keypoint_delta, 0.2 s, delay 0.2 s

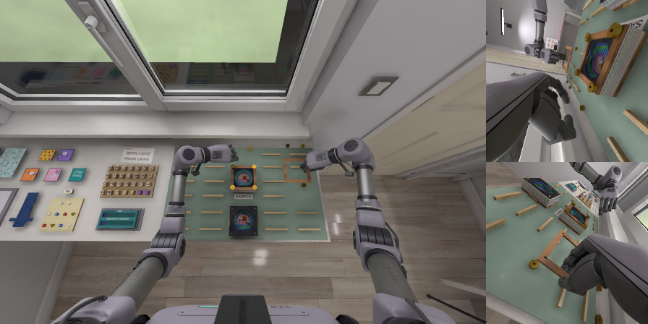R 313 739 247, 1 100 0, -100 1 0, 9, tips 15 33 124, 21 57 125, 5 57 126, -12 42 56, -28 39 51. L -64 704 319, 26 77 59, -96 16 22, 11, tips 15 -28 108, 23 -65 109, 5 -44 74, -11 -40 66, -27 -38 60. Base. Head 0 69. Camera 814, 0 93 36, 100 0 0

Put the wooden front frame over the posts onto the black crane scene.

R453490412486500500504499500t502515496i499492497m500492497r500500500l500500500 L501500500499500500499500500t500500500i500500500m500500500r500500500l500500500 B500500500 E499500
